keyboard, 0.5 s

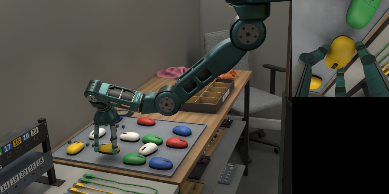R -192 634 1310, -4 100 -9, -38 -10 -92, 67, tips 0 -35 160, 39 22 164, -39 23 164. Base. Camera 701, -2 32 95, 100 7 0

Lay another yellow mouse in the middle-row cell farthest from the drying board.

> r13 x15
